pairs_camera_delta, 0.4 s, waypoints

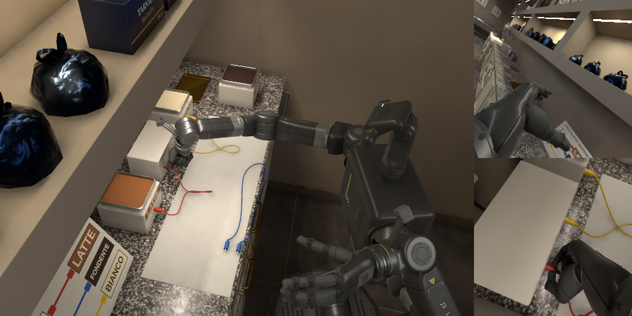R -253 43 1502, -47 84 27, 17 -21 96, 2, tips 19 34 106, 18 57 108, 6 45 63, -10 43 56, -21 42 51. L 108 189 734, -94 -14 30, 33 -50 80, 96, tips 15 12 123, 21 -106 124, 4 -106 125, -13 -107 122, -28 -104 102. Base. Camera 2046, 4 -70 -71

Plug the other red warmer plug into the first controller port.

R: position x=+2 y=-4 z=-1 rotation rx=+0.0 ry=+0.1 rz=+0.0 grip=+4 thumb thumb_x=+0 thumb_y=-2 thumb_z=+0 index index_x=+1 index_y=+3 index_z=+0 middle middle_x=+0 middle_y=+0 middle_z=+0 ring ring_x=+0 ring_y=+0 ring_z=+0 little little_x=+0 little_y=-1 little_z=+1 | L: position x=+1 y=+0 z=+0 rotation rx=+0.0 ry=+0.0 rz=+0.1 | base forward=+0 left=+0 turn_left=+0.0
